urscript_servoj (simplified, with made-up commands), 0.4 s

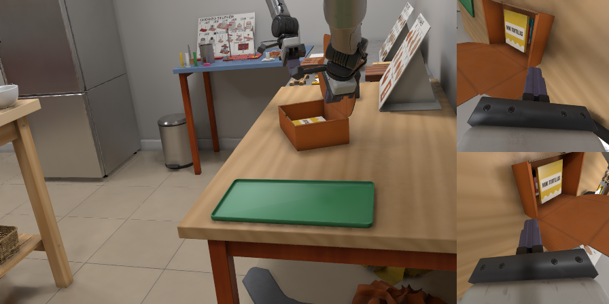R joints -23 56 -64 121 26 -27 49, 11 -157 162, -7 62 -78, -9 77 63, 0. L joints -42 61 -52 117 6 -10 70, -34 221 162, 7 -62 -78, -8 77 -63, 0. Torso joints 640. Base. Camera -218 -1288 469, -4 94 -35, 99 0 -12
right: servoj([-0.4087, 0.9769, -1.1186, 2.1074, 0.4536, -0.4778, 0.8585])
right: rq_move(255)
left: servoj([-0.7382, 1.0650, -0.9098, 2.0409, 0.1062, -0.1771, 1.2253])
left: rq_move(255)
set_torso([0.640])
set_base([0.000, 0.000, 0.0000])

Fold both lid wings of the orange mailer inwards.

right: servoj([-0.1199, 1.0516, -1.3909, 2.0524, 0.8429, -0.2424, 0.6329])
left: servoj([-0.5220, 1.1555, -1.1163, 1.9814, 0.2027, 0.0618, 1.2452])
